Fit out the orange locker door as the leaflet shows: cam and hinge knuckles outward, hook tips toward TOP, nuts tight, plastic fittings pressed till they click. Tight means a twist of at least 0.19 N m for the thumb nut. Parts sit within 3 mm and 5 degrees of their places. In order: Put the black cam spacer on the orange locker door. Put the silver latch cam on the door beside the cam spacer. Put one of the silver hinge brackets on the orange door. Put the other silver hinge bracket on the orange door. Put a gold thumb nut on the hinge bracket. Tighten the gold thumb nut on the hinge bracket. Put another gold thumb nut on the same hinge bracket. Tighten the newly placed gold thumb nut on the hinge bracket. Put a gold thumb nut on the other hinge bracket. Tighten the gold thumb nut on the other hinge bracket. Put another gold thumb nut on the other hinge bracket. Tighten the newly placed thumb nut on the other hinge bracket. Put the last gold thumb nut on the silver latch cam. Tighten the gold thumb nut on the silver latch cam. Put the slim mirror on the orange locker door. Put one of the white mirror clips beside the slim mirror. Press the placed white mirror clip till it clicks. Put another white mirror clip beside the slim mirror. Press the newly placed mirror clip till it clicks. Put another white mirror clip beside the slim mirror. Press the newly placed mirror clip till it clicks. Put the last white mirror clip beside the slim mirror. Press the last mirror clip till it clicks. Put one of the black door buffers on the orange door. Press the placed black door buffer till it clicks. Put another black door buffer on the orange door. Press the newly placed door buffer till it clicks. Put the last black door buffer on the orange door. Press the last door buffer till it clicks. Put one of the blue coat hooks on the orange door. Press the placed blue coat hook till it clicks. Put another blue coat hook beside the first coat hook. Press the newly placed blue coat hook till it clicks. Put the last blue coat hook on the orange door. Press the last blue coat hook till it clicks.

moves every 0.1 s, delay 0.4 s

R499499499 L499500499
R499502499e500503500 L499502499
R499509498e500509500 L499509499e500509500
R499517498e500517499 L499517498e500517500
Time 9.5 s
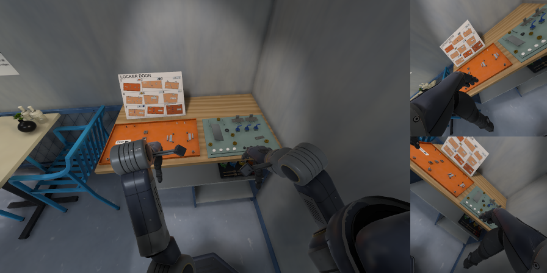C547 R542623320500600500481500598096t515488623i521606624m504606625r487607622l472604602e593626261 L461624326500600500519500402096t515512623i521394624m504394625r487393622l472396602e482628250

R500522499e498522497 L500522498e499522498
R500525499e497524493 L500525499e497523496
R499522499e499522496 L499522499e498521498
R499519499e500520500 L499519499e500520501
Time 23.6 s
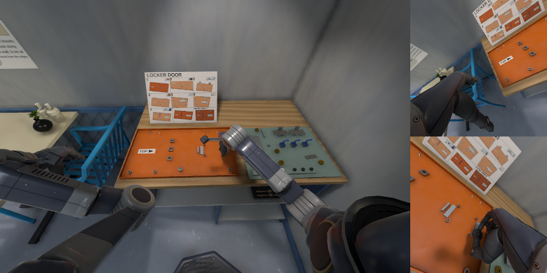C547 R514650362500600500497500600013t518527607i518564609m506545563r490542556l478542551e573624291 L396615313499600500519500402096t515512623i521394624m504394625r487393622l472396602e453615285

R457510485e470495510
R465511488e474496506
R477514492
R488516496
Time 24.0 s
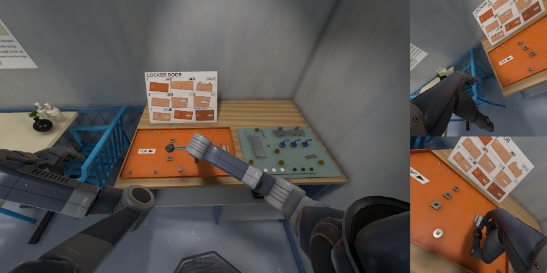C547 R487652353501600500496500600013t518527607i518564609m506545563r490542556l478542551e557621299 L396615313499600500519500402096t515512623i521394624m504394625r487393622l472396602e453615285

R496514497
R500509498
hold
hold
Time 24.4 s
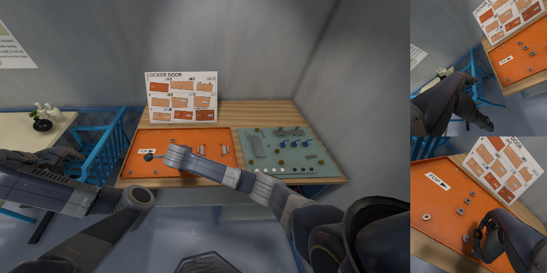C547 R474658349501600500497500600013t518527607i518564609m506545563r490542556l478542551e549620300 L396615313499600500519500402096t515512623i521394624m504394625r487393622l472396602e453615285

hold
hold
hold
R502500500
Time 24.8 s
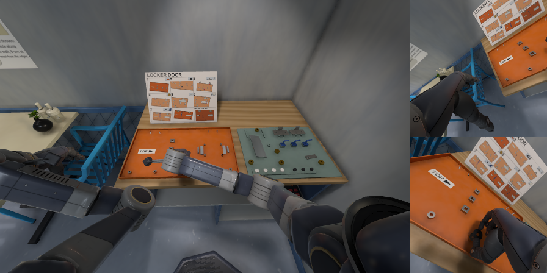C547 R473661348500600500496500600013t518527607i518564609m506545563r490542556l478542551e549621299 L396615313499600500519500402096t515512623i521394624m504394625r487393622l472396602e453615285

hold
hold
hold
hold
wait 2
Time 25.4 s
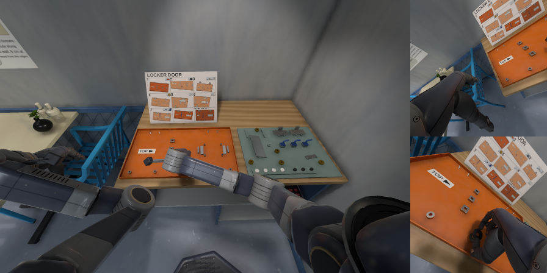C547 R473661348500600500496500600013t518527607i518564609m506545563r490542556l478542551e549621299 L396615313499600500519500402096t515512623i521394624m504394625r487393622l472396602e453615285

R501500498500497500500
R502502498500495500500
R502503498
R501503498
R500503499
R500503499
R501501499
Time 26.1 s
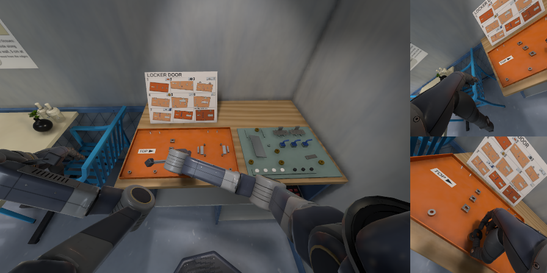C547 R473662348500600500492500600013t518527607i518564609m506545563r490542556l478542551e550622298 L396615313499600500519500402096t515512623i521394624m504394625r487393622l472396602e453615285

hold
hold
hold
R500502499
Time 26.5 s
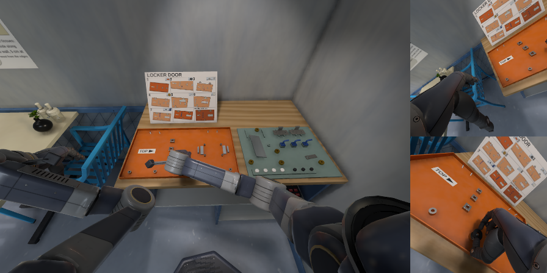C547 R473664348500600500492500600013t518527607i518564609m506545563r490542556l478542551e551622298 L396615313499600500519500402096t515512623i521394624m504394625r487393622l472396602e453615285

R500505499
R501506499
R501505499
R501503500
R501502500
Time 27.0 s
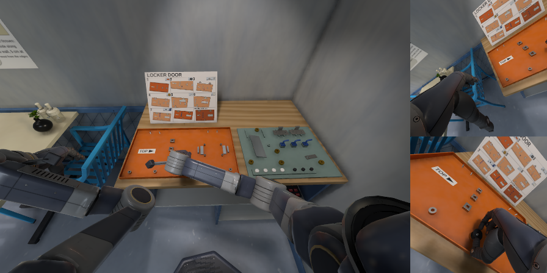C547 R473664348500600500492500600013t518527607i518564609m506545563r490542556l478542551e551622298 L396615313499600500519500402096t515512623i521394624m504394625r487393622l472396602e453615285

hold
hold
hold
R500501499
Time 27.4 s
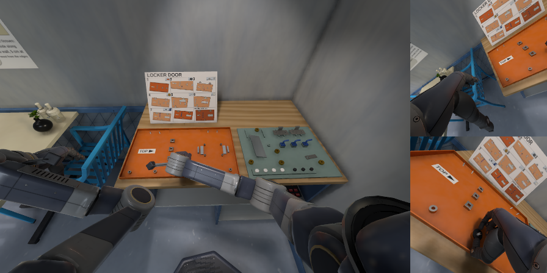C547 R473667348500600500492500600013t518527607i518564609m506545563r490542556l478542551e551623297 L396615313499600500519500402096t515512623i521394624m504394625r487393622l472396602e453615285

R500502499
hold
hold
hold
Rt499504498i501494497
